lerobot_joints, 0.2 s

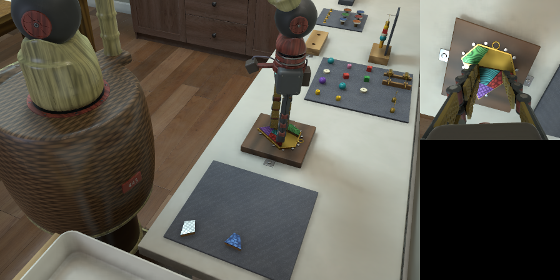R joints -36 14 35 102 0 29 4, 428 294 49, 0 0 -100, 54 -84 0, 42. Torso joints 246. Camera 742 -411 640, -46 61 -64, 80 60 0
{"j1.pos": -36.3, "j2.pos": 14.2, "j3.pos": 34.9, "j4.pos": 101.7, "j5.pos": 0.4, "j6.pos": 28.8, "j7.pos": 3.5, "grip.pos": 32, "t1.pos": 246.3}

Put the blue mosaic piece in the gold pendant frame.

{"j1.pos": -36.2, "j2.pos": 13.4, "j3.pos": 34.5, "j4.pos": 102.0, "j5.pos": 0.4, "j6.pos": 29.7, "j7.pos": 3.4, "grip.pos": 39, "t1.pos": 246.3}
